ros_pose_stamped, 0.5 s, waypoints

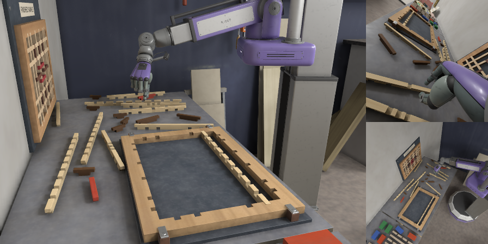R 546 279 865, 1 1 -100, 7 100 1, 7, tips 15 29 122, 15 66 123, 6 36 87, -9 31 78, -18 32 70. Base. Camera 333 1503 1202, 5 -94 -34, -100 -5 0
pose: {position: {x: 0.5462, y: 0.2788, z: 0.8653}, orientation: {x: 0.034, y: 0.999, z: 0.006, w: 0.004}}
gripper: {position: 0.0070}
thumb: {thumb_x: 0.0148, thumb_y: 0.0290, thumb_z: 0.1223}
index: {index_x: 0.0152, index_y: 0.0661, index_z: 0.1227}
middle: {middle_x: 0.0059, middle_y: 0.0360, middle_z: 0.0869}
ring: {ring_x: -0.0086, ring_y: 0.0313, ring_z: 0.0780}
little: {little_x: -0.0184, little_y: 0.0323, little_z: 0.0700}
base: {forward: 0.0000, left: 0.0000, turn_left: 0.000}

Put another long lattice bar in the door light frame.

pose: {position: {x: 0.6014, y: 0.1920, z: 0.8501}, orientation: {x: -0.073, y: 0.997, z: 0.000, w: 0.001}}
gripper: {position: 0.0073}
thumb: {thumb_x: 0.0147, thumb_y: 0.0292, thumb_z: 0.1223}
index: {index_x: 0.0150, index_y: 0.0664, index_z: 0.1230}
middle: {middle_x: 0.0058, middle_y: 0.0360, middle_z: 0.0866}
ring: {ring_x: -0.0086, ring_y: 0.0312, ring_z: 0.0777}
little: {little_x: -0.0179, little_y: 0.0322, little_z: 0.0700}
